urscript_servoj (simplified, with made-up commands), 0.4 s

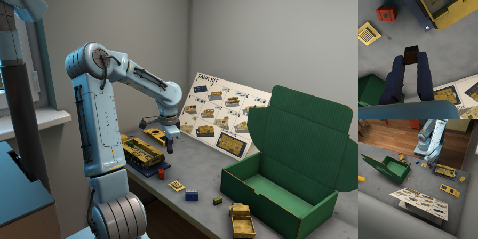R joints 100 -30 116 115 16 65 3, 417 227 115, 0 0 -100, 38 93 0, 19. Torso joints 430. Camera -233 -529 663, 62 67 -41, 73 -68 1
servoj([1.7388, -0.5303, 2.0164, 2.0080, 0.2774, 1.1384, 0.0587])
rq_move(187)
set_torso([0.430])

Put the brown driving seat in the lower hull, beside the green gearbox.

servoj([1.7428, -0.4857, 2.1137, 1.9831, 0.2186, 1.1125, -0.1105])
rq_move(200)
